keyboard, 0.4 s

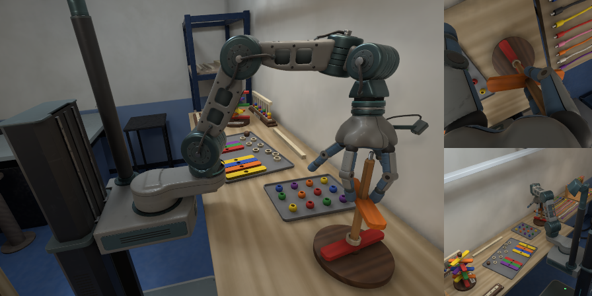R 278 320 435, -5 97 -22, -84 -16 -52, 140, tips 0 -126 136, 30 0 164, 0 32 164, -125 0 136. Base. Camera 498, -3 42 91, 100 8 0

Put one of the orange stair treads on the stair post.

> a1 f38 w1 k5 j1 x15
